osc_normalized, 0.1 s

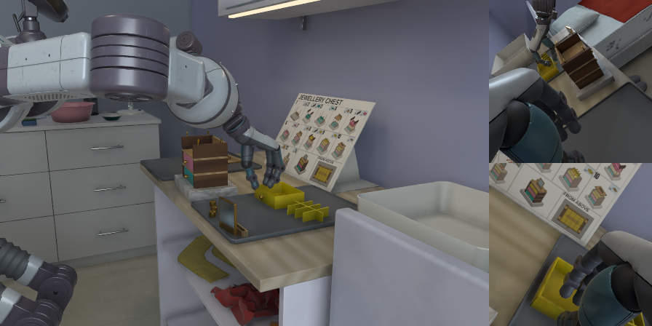R 752 -69 62, 5 2 -100, 96 29 6, 18, tips 22 39 153, 34 77 155, 10 77 154. L 588 429 221, 0 0 -100, -23 97 0, 23, tips 22 -36 153, 34 -80 155, 9 -80 154. Base. Camera 529 -1208 388, 15 96 -23, 99 -15 0

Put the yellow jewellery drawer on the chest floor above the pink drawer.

[0.005, -0.007, -0.012, 0.000, 0.000, 0.000, 0.70, 0.000, 0.000, 0.000, 0.000, 0.000, 0.000, 0.000, 0.000, 0.000, 0.000, 0.000, 0.000, 0.000, 0.000, 0.000, 0.61, 0.000, 0.000, 0.000, 0.000, 0.000, 0.000, 0.000, 0.000, 0.000, 0.000, 0.000, 0.000]
